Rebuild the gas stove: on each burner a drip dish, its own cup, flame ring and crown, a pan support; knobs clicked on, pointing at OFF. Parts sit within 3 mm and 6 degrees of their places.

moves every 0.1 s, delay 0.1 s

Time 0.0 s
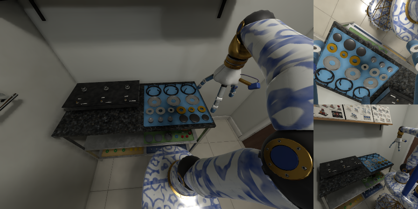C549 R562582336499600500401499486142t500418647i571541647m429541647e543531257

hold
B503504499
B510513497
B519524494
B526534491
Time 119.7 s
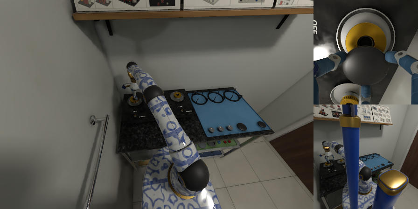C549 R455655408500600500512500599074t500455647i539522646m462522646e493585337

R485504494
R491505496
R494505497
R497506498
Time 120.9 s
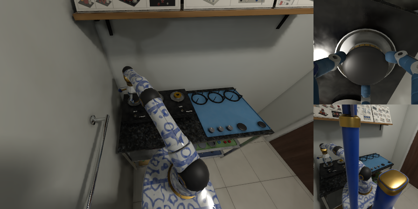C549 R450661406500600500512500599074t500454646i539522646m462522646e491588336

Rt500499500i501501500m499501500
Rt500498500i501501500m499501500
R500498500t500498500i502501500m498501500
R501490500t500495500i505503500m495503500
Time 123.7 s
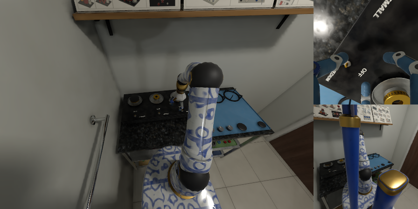C549 R539659386500600500472500596067t500458646i536521647m465521646e536547319

B500471500
B500461500
B500455501
B500452501
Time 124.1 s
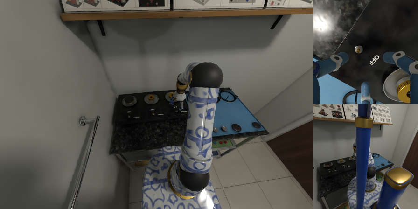C549 R539659386500600500472500596067t500458646i536521647m465521646e535547319

B500452500
B500456500
B500464500
B500474500
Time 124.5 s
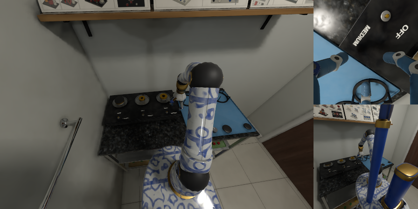C549 R538659386500600500472500596067t500458646i536521647m465521646e535547319

B500486500
hold
hold
hold
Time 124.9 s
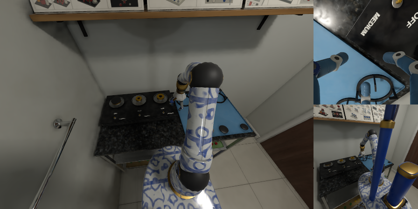C549 R539659386500600500472500596067t500458646i536521647m465521646e535547319

hold
hold
R501500500
R509501498500498500500
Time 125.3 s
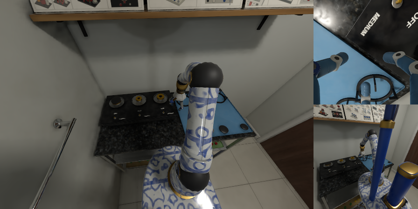C549 R539659386500600500472500596067t500458646i536521647m465521646e535547319

R519502495500496500500
R534503491500495500500
R546505489500493500500
R555506487500492500500
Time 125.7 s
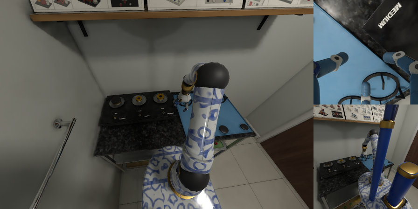C549 R552660383500600501465499593067t500458646i536521647m465521646e542547318

R560506485499492500500
R562506484499492500500
R562506485500493499500
R562506486500493499500
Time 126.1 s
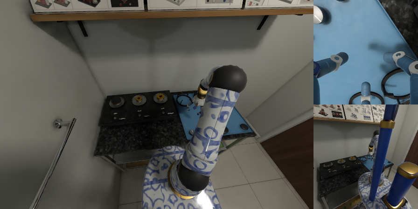C549 R579663377499600500454499589067t500458646i536521647m465521646e554549317

R562507485500492499500
R563506485500492500500
R562506485500492500500
R561507485500493499500
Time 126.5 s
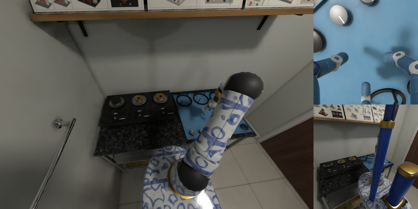C549 R606666370499600500443499582067t500458646i536521647m465521646e569555316

R561507485500493499500
R562506485500492499500
R562506485500492499500
R562507485500493499500
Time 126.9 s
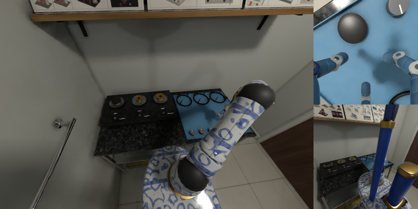C549 R633669364499600500434499575067t500458646i536521647m465521646e584565314

R561507485500493499500
R561509486500492499500
R559511487500493499500
R551514489500494499500
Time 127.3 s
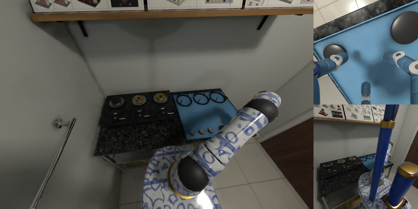C549 R660673358499600500426499567067t500458646i536521647m465521646e598584312

R540516491500496499500
R524517495
R510516499
R503509501
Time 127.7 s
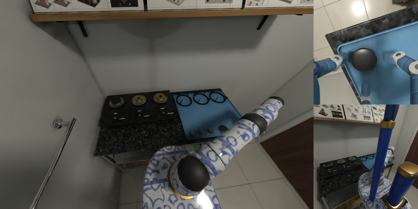C549 R671680355499600500423500564067t500458646i536521647m465521646e604604312

hold
hold
hold
hold
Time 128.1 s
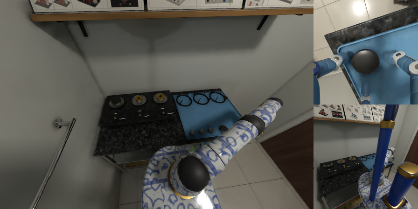C549 R672681355500600500423500564067t500458646i536521647m465521646e604605312

hold
hold
hold
hold
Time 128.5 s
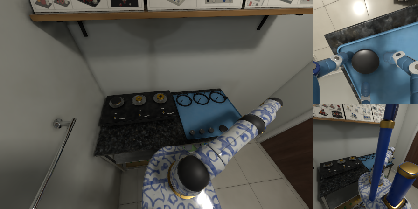C549 R672681355500600500423500564067t500458646i536521647m465521646e604605312

R501505500
R501511500
R500513500
R500510500t500503500i497499500m502499500
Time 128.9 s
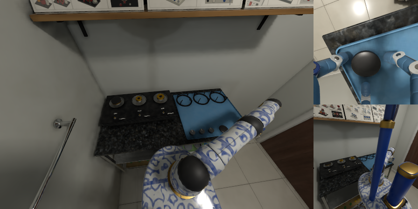C549 R672684355500600500423500564067t500458646i536521647m465521646e604608312

R500506500t500508500i493496500m507496500
Rt500512500i490494500m510494500
Rt500502500i497498500m502498500
Rt500505499i492495498m507496498
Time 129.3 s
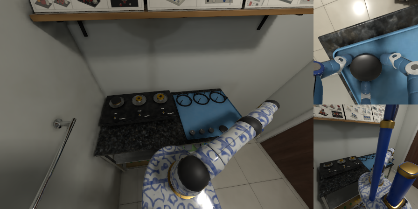C549 R672686355500600500423500564053t500466647i530517647m470517647e604609312

Rt500509497i488493496m512493496
Rt500511497i486492495m514492495
hold
R500499500
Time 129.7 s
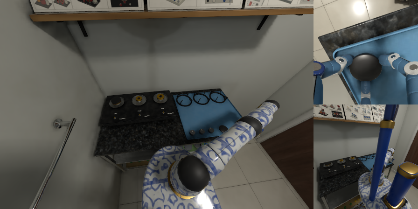C549 R672686355500600500423500564050t500466646i528516646m472516646e604609312

R498491500m512493496
R494483502
R479478506
R462479511500501500500
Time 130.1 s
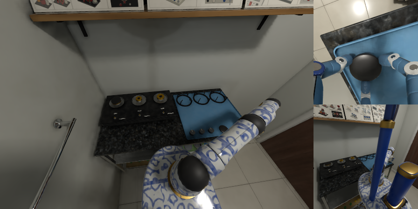C549 R668681356500600500423500564050t500466646i528516646m472516646e602597312

R448481514500502500500
R441485515500503501500
R438488516500504501500
R438489517500504501500
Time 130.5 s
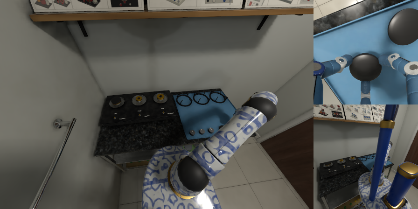C549 R644674363501600500426500568050t500466646i528516646m472516646e590573314

R437490518500504501500
R437491518500504501500
R438491518500503501500
R438491518500503501500
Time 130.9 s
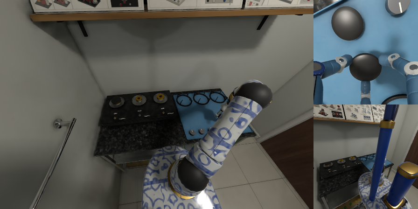C549 R617670370501600501430500572050t500466646i528516646m472516646e575560316

R438491518500504501500
R438491518500504501500
R438491517499504501500
R439491517499504501500
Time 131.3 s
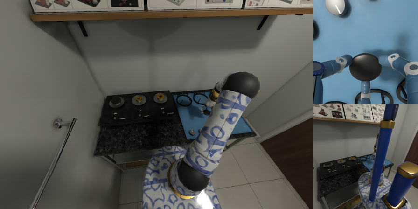C549 R590666377501600500435500576050t500466646i528516646m472516646e561553318

R439491518500503501500
R438491518500503501500
R438491517500504501500
R439491517500504500500
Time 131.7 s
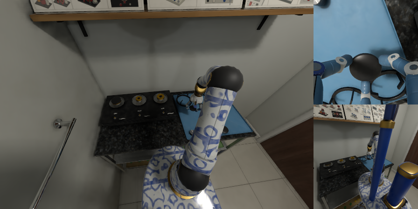C549 R563662385500600500439500579050t500466646i528516646m472516646e548550320

R439490518500504500500
R439490518500504501500
R439491517501503501500
R439491517501503501500
